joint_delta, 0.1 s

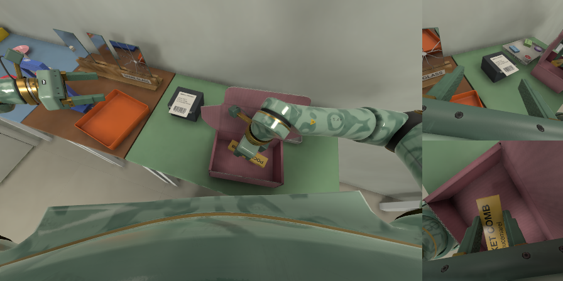R joints 60 43 -81 133 -160 104 -2, 329 -110 101, 10 17 -98, 84 -55 -1, 33. L joints 28 72 -31 93 -53 60 -100, 502 328 226, 42 -84 -35, -89 -45 0, 90. Torso joints 321. Base. Camera 134 -3 575, 43 -2 -90, -5 -100 0

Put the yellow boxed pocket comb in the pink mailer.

R480505497492487474502498 B500500500
